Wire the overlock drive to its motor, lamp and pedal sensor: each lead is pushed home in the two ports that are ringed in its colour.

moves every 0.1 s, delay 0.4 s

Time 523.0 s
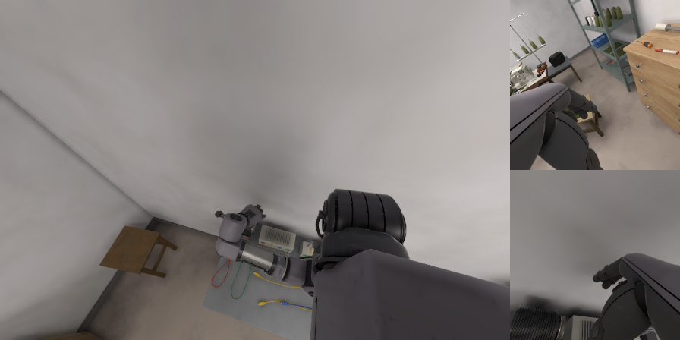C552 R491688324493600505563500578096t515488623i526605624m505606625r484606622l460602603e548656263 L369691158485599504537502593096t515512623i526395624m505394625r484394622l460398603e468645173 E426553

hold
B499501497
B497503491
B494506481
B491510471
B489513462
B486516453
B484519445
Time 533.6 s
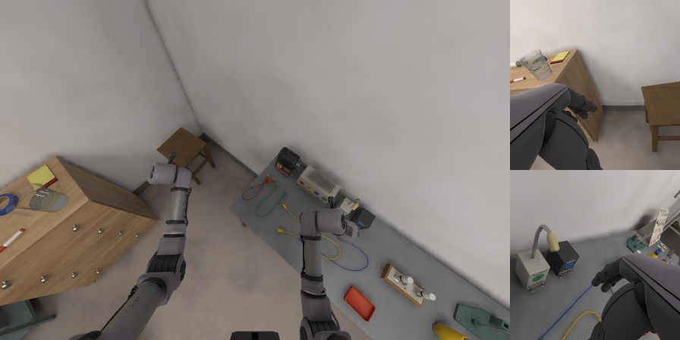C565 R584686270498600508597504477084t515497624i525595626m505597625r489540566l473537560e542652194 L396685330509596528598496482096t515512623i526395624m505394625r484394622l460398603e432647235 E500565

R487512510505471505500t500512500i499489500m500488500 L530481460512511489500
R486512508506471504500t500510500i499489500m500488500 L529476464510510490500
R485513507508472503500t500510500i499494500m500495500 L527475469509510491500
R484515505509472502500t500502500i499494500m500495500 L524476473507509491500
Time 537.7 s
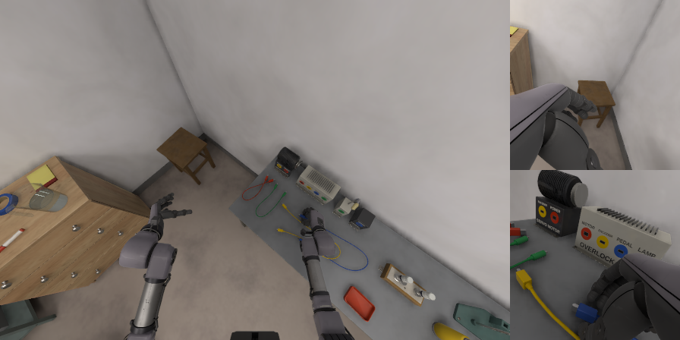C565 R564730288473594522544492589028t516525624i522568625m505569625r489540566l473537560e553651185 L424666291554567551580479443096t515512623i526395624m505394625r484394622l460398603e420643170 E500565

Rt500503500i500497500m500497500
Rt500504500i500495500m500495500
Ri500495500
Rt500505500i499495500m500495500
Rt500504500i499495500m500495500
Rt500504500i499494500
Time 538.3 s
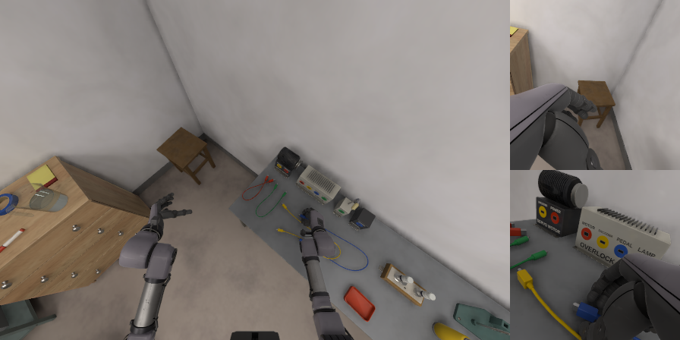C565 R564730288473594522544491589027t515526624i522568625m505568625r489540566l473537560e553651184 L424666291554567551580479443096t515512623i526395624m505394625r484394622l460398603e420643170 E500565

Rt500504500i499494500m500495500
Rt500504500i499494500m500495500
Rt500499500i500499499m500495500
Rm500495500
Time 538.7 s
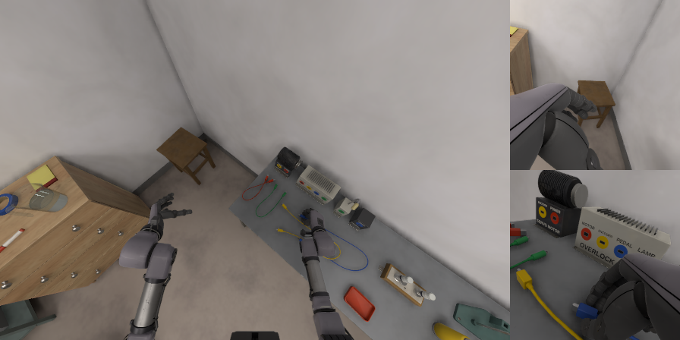C565 R564730288473594523544491589016t515531624i522561626m505563625r489540566l473537560e553651184 L424666291554567551580479443096t515512623i526395624m505394625r484394622l460398603e420643170 E500565

Ri500500499m500495500
Rm500495500
Rt500502500m500499500
Rt501515496i500494498m500495497r500500499l500500499
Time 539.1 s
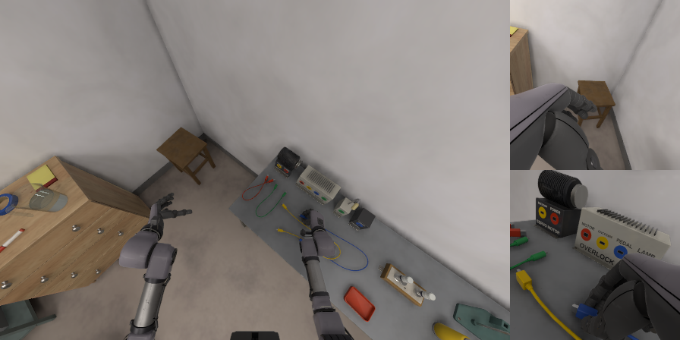C565 R564730288473593523544491589010t515533625i521557626m505559625r489540566l473537560e553651184 L424666291554567551580479443096t515512623i526395624m505394625r484394622l460398603e420643170 E500565

Rt503529489i499488495m500489493r500500497l500500498
Rt504537482i499482492m500482490l500500497
Rr500500497
Ri498481492r500500497l500500498
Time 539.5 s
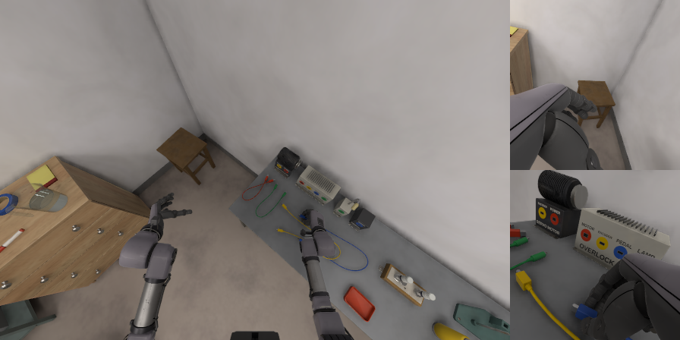C565 R564730288473593523544490589011t515531625i521558625m505556626r489540566l473537560e553651184 L424666291554567551580479443096t515512623i526395624m505394625r484394622l460398603e420643170 E500565

Rl500500498
Rr500500497l500500498
hold
Ri498481491r500501497l500501498
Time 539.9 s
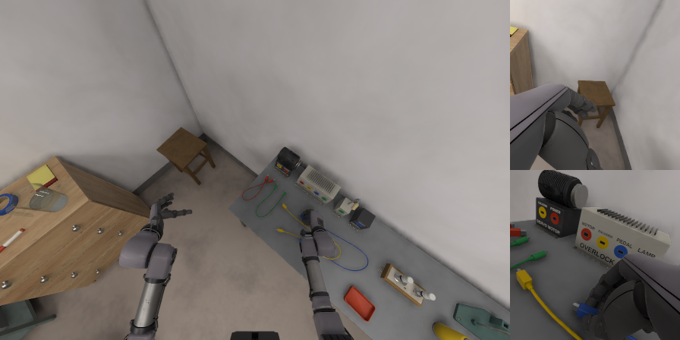C565 R564730288473593523544491589006t515535624i521557625m505556625r489540563l473537557e553651184 L424666291554567551580479443096t515512623i526395624m505394625r484394622l460398603e420643170 E500565

hold
hold
Rr500501498l500501498
hold
hold
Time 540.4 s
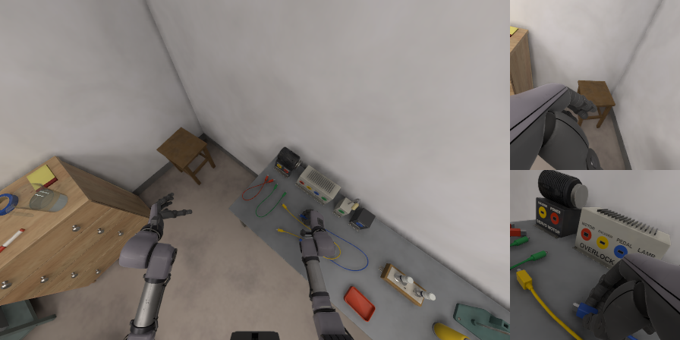C565 R564730288473593523544491589006t515535624i521557625m505556625r488541559l473538554e553651184 L424666291554567551580479443096t515512623i526395624m505394625r484394622l460398603e420643170 E500565

hold
R500493499499503503500r500501499l500501499
R500483498498506507500
R502470499498509512500t504531485i499483492m500483491l500501499
R506462499497513516500t503524490i499486494m500487493
R513466495496516520500t503526489m500486493
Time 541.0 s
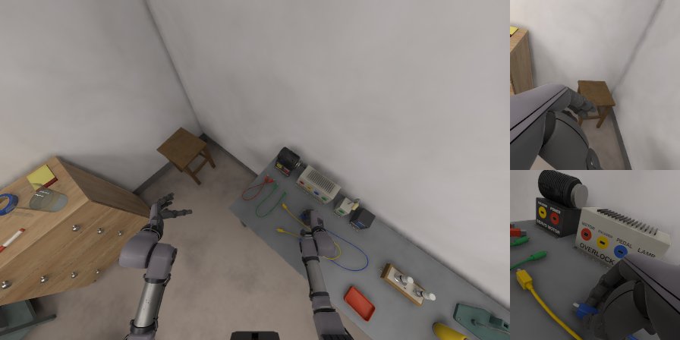C565 R564730288473593523545491589006t515535624i521557625m505556625r488542556l473539552e553651184 L424666291554567551580479443096t515512623i526395624m505394625r484394622l460398603e420643170 E500565

R520475490495517523500t504529487i499484493m500485492
R526486487495518524500t505533484i499482492m500483491
R531494485495519524500t503526489i499485494m500486493
R533500483495519523500t503524490i499486494m500487494
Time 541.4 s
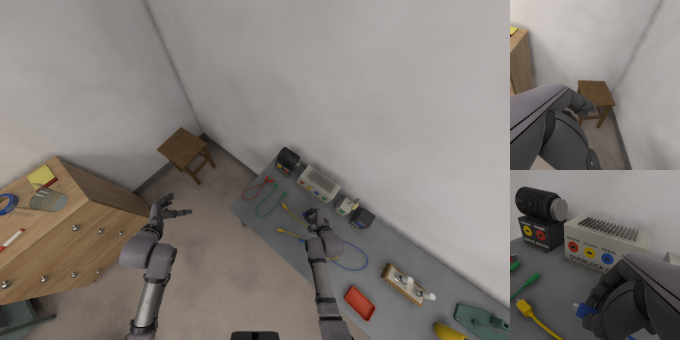C565 R565716287459588525559504581006t515535624i521557625m505556625r488543555l472540551e555650180 L424666291554567551580479443096t515512623i526395624m505394625r484394622l460398603e420643170 E500565

R534502482495519523500
R535503481496519523500
R534504482496518523500
R533504482495518523500
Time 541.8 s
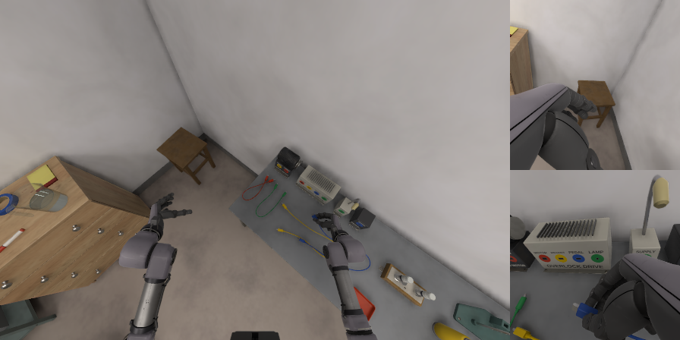C565 R575711282439571534572532562006t515535624i521557625m505556625r488543555l472540550e572645173 L424666291554567551580479443096t515512623i526395624m505394625r484394622l460398603e420643170 E500565

R533504482495519523500
R533504481495519523500
R533504481495518523500
R530504483496517522500t503526489m500486493
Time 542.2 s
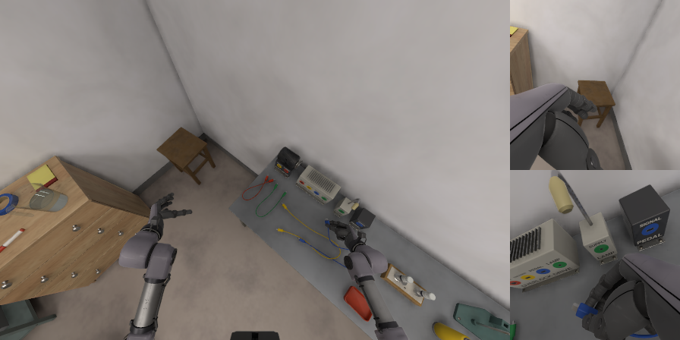C565 R589711274429550549569561539007t515535624i521557625m505556625r488543555l472540550e591636169 L424666291554567551580479443096t515512623i526395624m505394625r484394622l460398603e420643170 E500565

R527504485496516520500
R525506485495516520500t503525490m500487493
R526508487495516521500t503528488i499484493m500486492
R525511492496516521500t504533484i499482492m500483490
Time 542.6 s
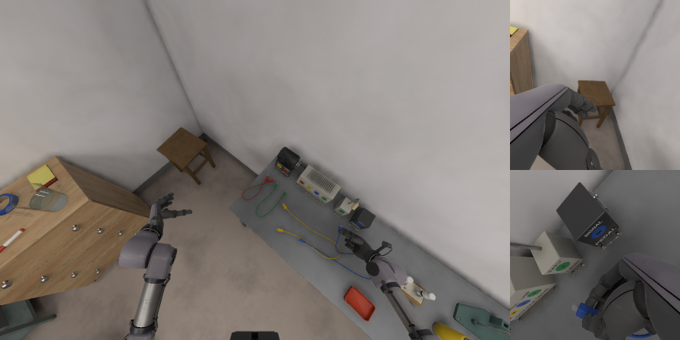C565 R603712267430530565553583517007t515535624i521557625m505556625r488543555l472540550e607625169 L424666291554567551580479443096t515512623i526395624m505394625r484394622l460398603e420643170 E500565

R521516500497514518500t505535483i498481491
R515520504497511515500t504529487i499484493m500485492
R509519507498508511500t503526489i499486494m500487493
R505514506498505506500t503524490
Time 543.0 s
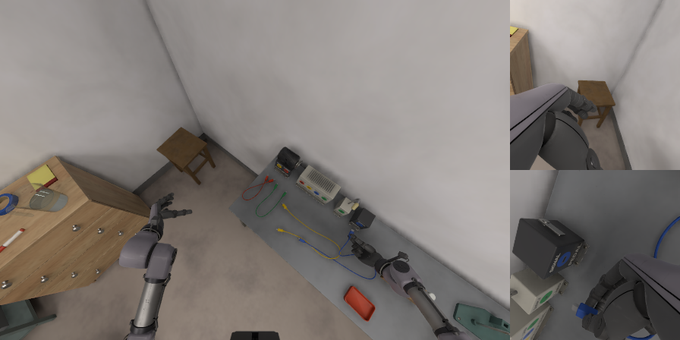C565 R615715262441515580528596502006t515535624i521556625m505555625r488543555l472540550e616619174 L424666291554567551580479443096t515512623i526395624m505394625r484394622l460398603e420643170 E500565

hold
Rt503525490 L500500500
R501500499500500500500
hold
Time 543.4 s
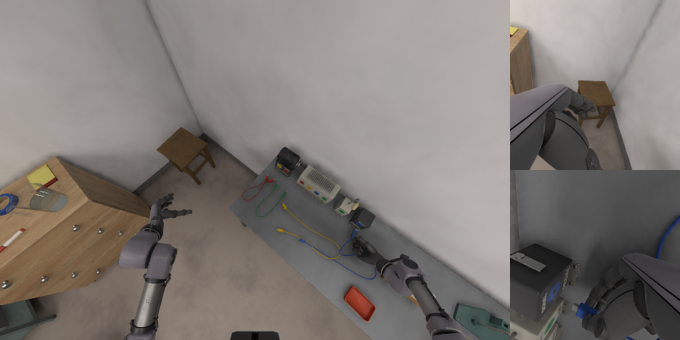C565 R621722264452507587509600497006t515535624i521556625m505555625r488543555l472540550e613626182 L424666291554567551580479443096t515512623i526395624m505394625r484394622l460398603e420643170 E500565

hold
hold
hold
R505501506501500500500
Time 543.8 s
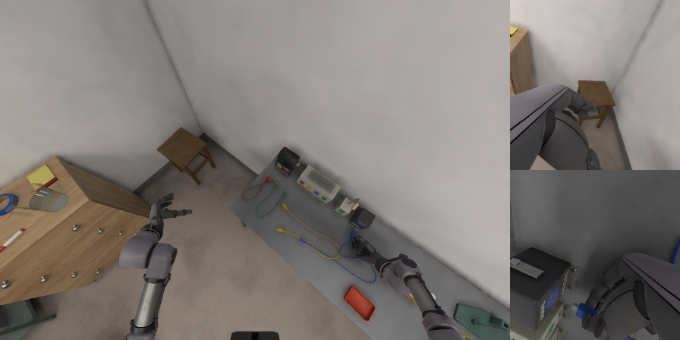C565 R622723264453507588507600496007t515535624i521556625m505555625r488543555l472540550e612628184 L424666291554567551580479443096t515512623i526395624m505394625r484394622l460398603e420643170 E500565

R510501511502499499500
R511500514502499499500
R509500511t503529488i499485494m500487493
R505501506t504532485i499483492m500485491
Rt504535482i498481491m500483490
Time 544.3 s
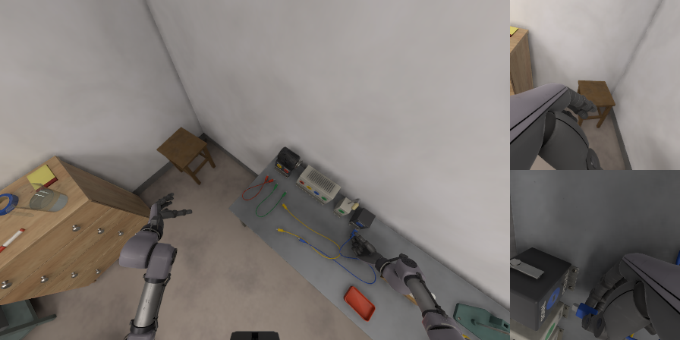C565 R622723265453507588508600496007t515534624i521556625m505555625r488543555l472540550e612628185 L424666291554567551580479443096t515512623i526395624m505394625r484394622l460398603e420643170 E500565

hold
hold
R502500501502500500500t504535483
R504500503
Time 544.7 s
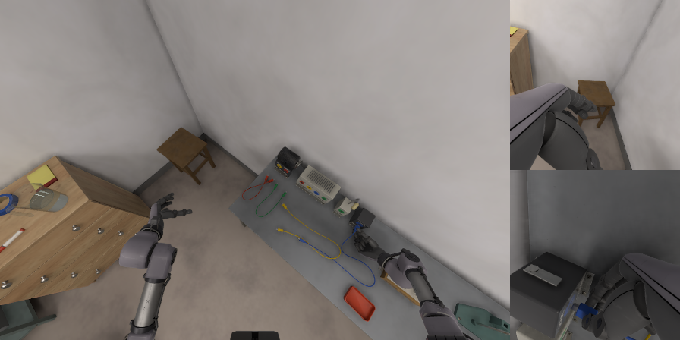C565 R626723269452506587508600498006t515534624i521556625m505555625r488543555l472540550e611630191 L424666291554567551580479443096t515512623i526395624m505394625r484394622l460398603e420643170 E500565

R505499505502500499500
R504498506
hold
hold
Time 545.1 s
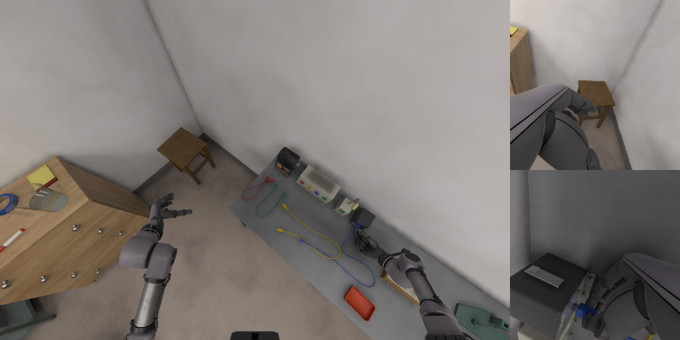C565 R627723270452505587508600499006t515535624i521556625m505555625r488543555l472540550e611630191 L424666291554567551580479443096t515512623i526395624m505394625r484394622l460398603e420643170 E500565

R503498504
hold
hold
R504497507
R506496510
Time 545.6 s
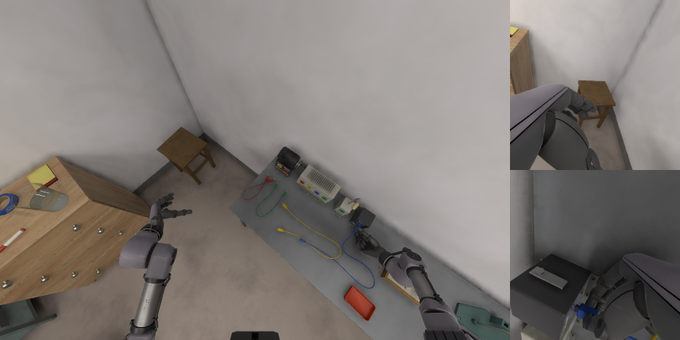C565 R628723270452505587509600500006t514535624i521556625m505555625r488543555l472540550e611630193 L424666290554567551580479443096t515512623i526395624m505394625r484394622l460398603e420643170 E500565

R508495512
R509494513
R507495512
R506496510t506535482i499483492
R507496509
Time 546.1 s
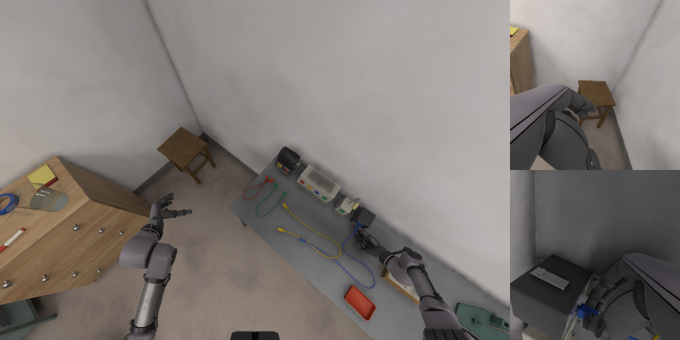C565 R628723271451505587509600499006t514535624i521556625m505555625r488543555l472540550e612630194 L424666290554567551580479443096t515512623i526395624m505394625r484394622l460398603e420643171 E500565

R507494509
R507493509
R506492510
R505494511
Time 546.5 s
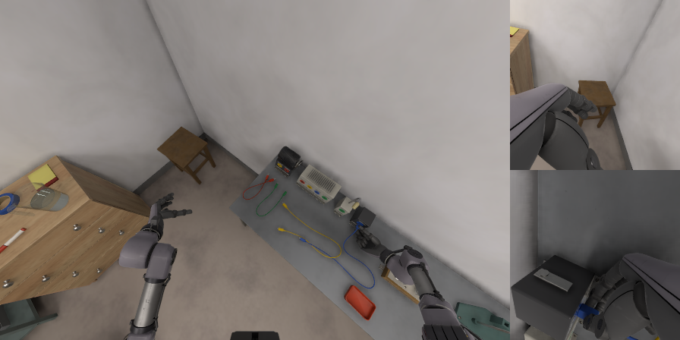C565 R629723272451505587508600499006t514535624i521556625m505555625r488543555l472540550e612630196 L424666290554567551580479443096t515512623i526395624m505394625r484394622l460398603e420643171 E500565

R505496511
R503498507
R502499503
R501500501
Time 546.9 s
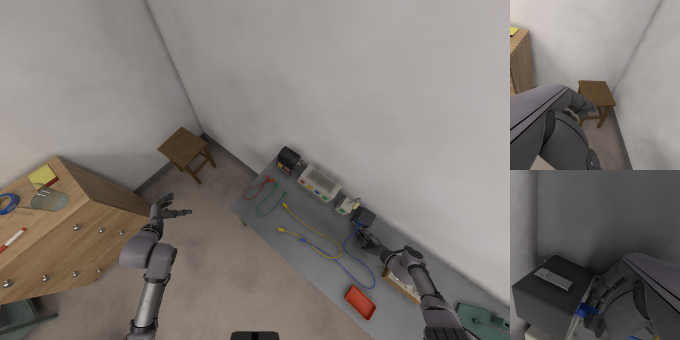C565 R629722272451505587509600499006t514536623i521557625m505556625r488543555l472540550e612630195 L424666290554567551580479443096t515512623i526395624m505394625r484394622l460398603e420643171 E500565

R500501500
R500501500
R500501500
hold
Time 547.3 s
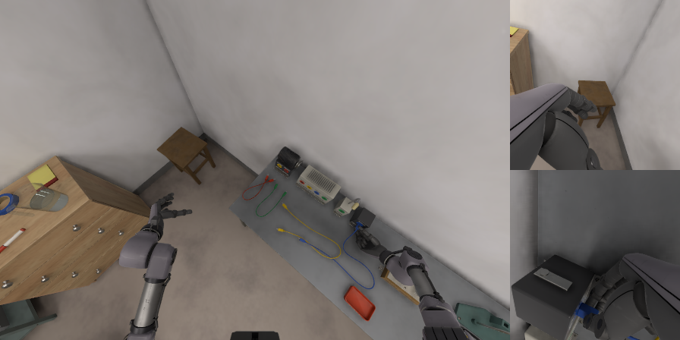C565 R628723271452504587509600500006t514535624i521557625m505556625r488543555l472540550e611630194 L424666291554567551580479443096t515512623i526395624m505394625r484394622l460398603e420643170 E500565

hold
R501500501t502519493i499491497m500491496
R501500502t500501500i500500501m500499500
Rt500499500i500501500m500501500
R500500501
R500499501t500500499i500501499m500502499
R500499499i500501500
